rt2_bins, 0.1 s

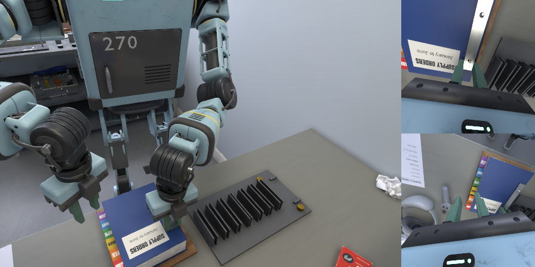R 459 -210 905, 0 -1 -100, -61 79 -1, 30. L 494 -29 811, 0 0 -100, -13 99 0, 21. Base. Camera 852 -145 1385, -71 35 -61, 39 92 7

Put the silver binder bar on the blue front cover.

0 128 128 128 128 128 128 185 128 128 128 128 128 128 178 128 128 128
